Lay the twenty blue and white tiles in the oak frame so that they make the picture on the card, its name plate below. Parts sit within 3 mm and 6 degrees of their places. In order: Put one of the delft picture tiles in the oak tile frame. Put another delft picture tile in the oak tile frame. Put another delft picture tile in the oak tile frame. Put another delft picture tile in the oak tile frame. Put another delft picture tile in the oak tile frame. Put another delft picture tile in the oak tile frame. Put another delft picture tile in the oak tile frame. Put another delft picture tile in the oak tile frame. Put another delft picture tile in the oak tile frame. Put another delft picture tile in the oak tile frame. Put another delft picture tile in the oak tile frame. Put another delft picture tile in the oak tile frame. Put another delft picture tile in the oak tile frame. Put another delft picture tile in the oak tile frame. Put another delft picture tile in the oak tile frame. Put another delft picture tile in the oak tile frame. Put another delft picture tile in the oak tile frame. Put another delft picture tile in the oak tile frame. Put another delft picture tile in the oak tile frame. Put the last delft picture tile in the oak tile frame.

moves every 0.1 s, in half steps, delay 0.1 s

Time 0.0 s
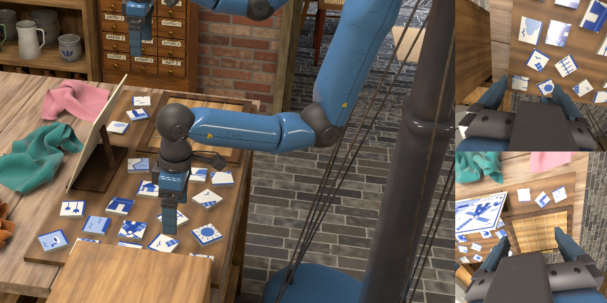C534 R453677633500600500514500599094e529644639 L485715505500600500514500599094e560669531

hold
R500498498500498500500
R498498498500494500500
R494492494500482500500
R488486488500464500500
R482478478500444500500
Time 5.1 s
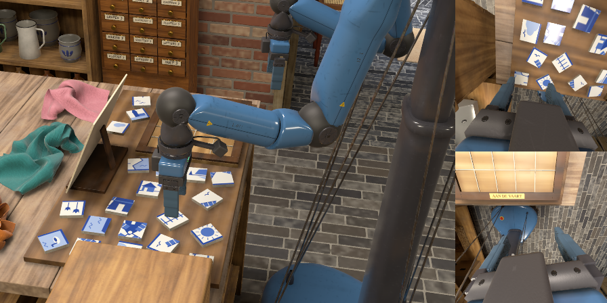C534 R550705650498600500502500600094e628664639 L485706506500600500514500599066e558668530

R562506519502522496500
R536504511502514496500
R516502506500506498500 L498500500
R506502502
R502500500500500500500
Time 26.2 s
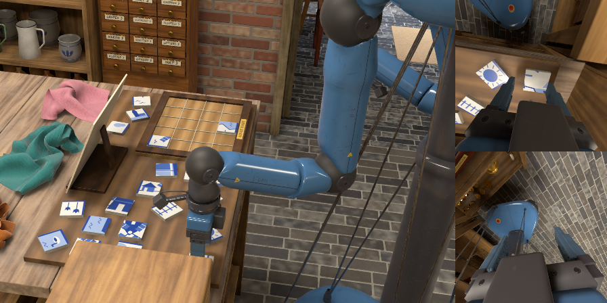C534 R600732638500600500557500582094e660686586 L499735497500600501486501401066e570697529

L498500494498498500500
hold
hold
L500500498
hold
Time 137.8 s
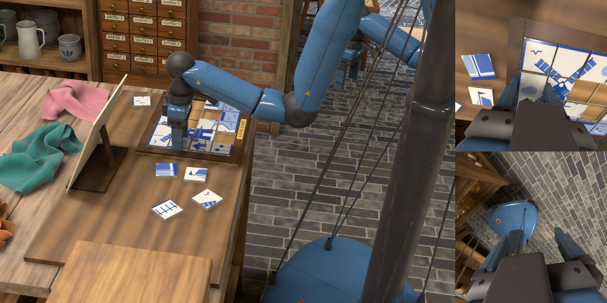C534 R608732701500600500557500582094e668686650 L481736608500600500514500599054e557696593

hold
hold
hold
hold
L500498500
L500492500
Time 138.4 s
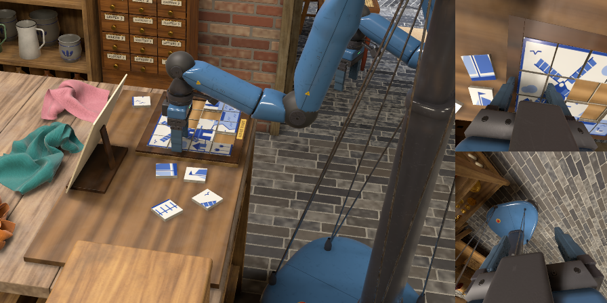C534 R608732701500600500557500582094e668686650 L481736608500600500514500599066e557696593

L500484500
L502482498
L504484492500498500500
L509488476
L517492458500498500500
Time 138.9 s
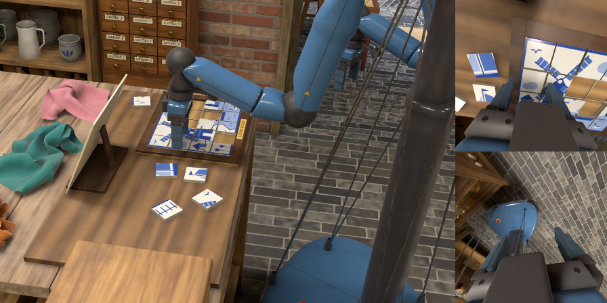C534 R608732701500600500557500582094e668686650 L481732607500600500514500599066e557696593

L527498437500496500500
L532504423500496500500
L534512417500496500500
L534516419498494500500
L529514433
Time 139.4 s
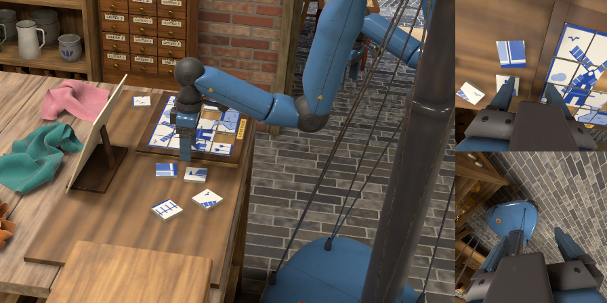C534 R608732701500600500557500582094e668686650 L488732590500600501511499599066e565697590

L521510452498498500500
L513506470500498500500
L506502486
hold
L500500498
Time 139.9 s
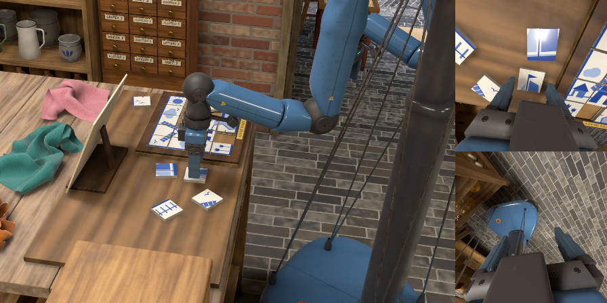C534 R608732701500600500557500582094e668686650 L493735578500600501508499600066e570697589

hold
hold
hold
L500510500
L500520500
L500522500
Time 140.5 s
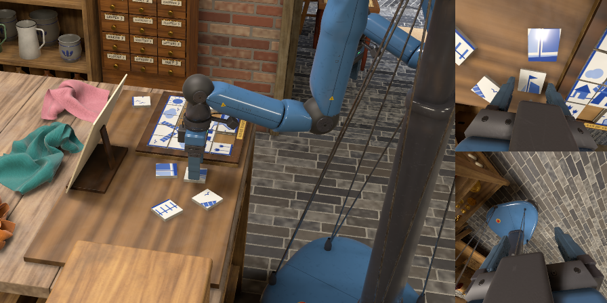C534 R608732701500600500557500582094e668686650 L493736578500600500508500600066e570697589

L500518500
L500510500
L500504500500500500478
hold
hold
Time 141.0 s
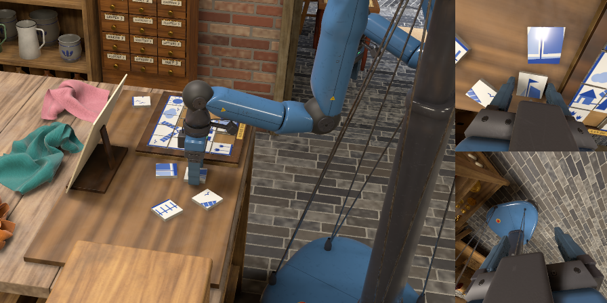C534 R608732701500600500557500582094e668686650 L493740578500600500508500600066e571697589

hold
hold
hold
L500498500
L500484500
L500470500
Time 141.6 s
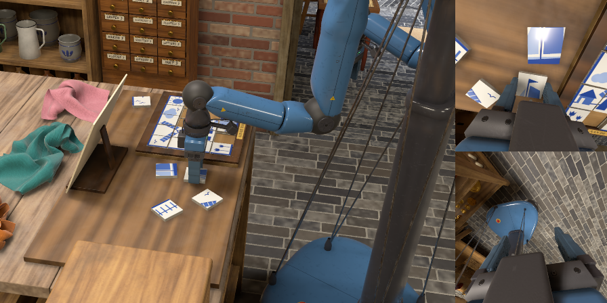C534 R608732701500600500557500582094e668686650 L493739578500600500508500600054e570697589

L500464504
L500466512
L499476534
L495486558500502500500
L492494588
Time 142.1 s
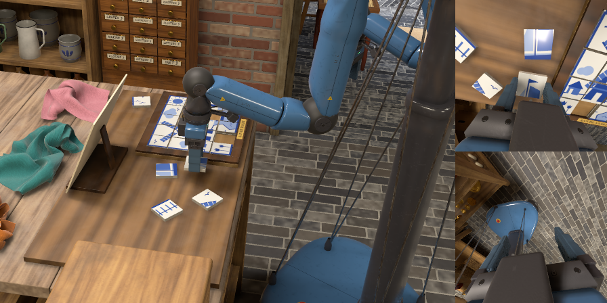C534 R608732701500600500557500582094e668686650 L493732583500600500508500600054e569697590

L488498614500502500500
L489500628500504500500
L489500634
L487498638502502500500
L487498636502504500500
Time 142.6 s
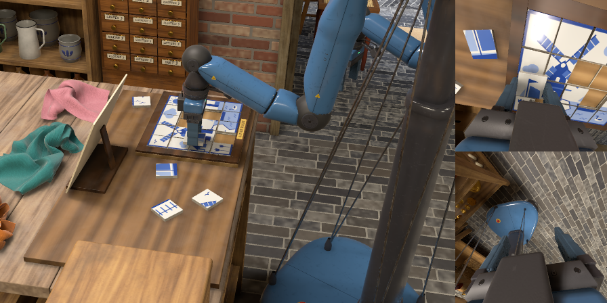C534 R608732701500600500557500582094e668686650 L490731616500600499511501599054e561696594

L489500630
L489500622502502500500
L490502600502502500500
L494504574502502500500
L495504542
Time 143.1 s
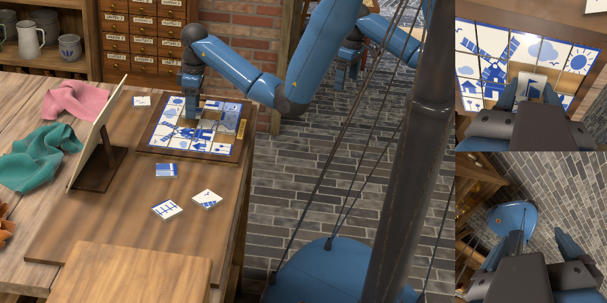C534 R608732702500600500557500582094e668686650 L487731647500600499513501599054e551693605

L496504518
L500506506
hold
L500502500
hold
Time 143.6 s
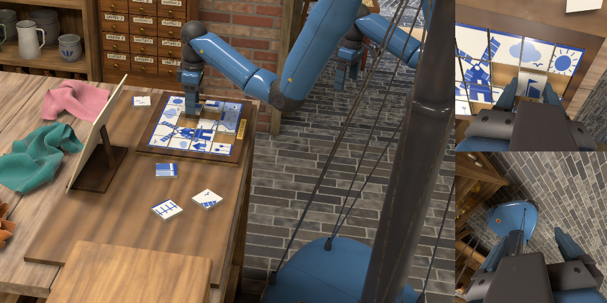C534 R608732701500600500557500582094e668686650 L487733651500600500514500599054e550693606

hold
hold
hold
L500508500
L500516500
L500516500500502500500
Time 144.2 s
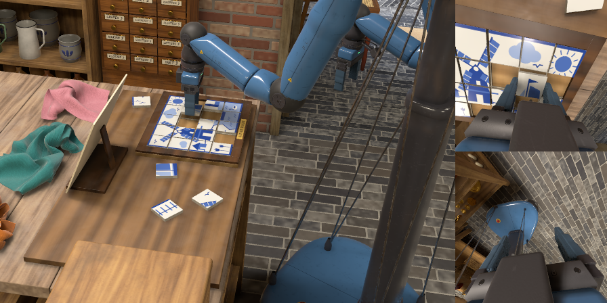C534 R608732701500600500557500582094e668686650 L487734651500600500514500599054e550693606

L500512500
L500508500
L500504500500500500512
hold
hold
hold
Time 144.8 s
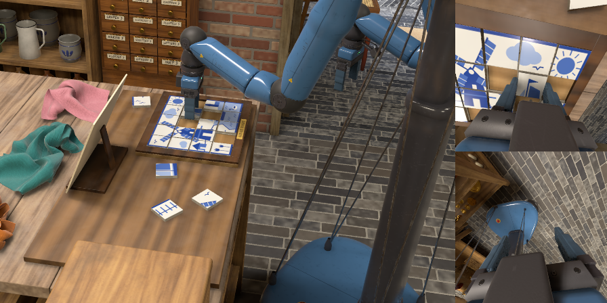C534 R608732701500600500557500582094e668686650 L487737651500600500514500599054e551693606

hold
hold
L500498500
L500490500
L500480498
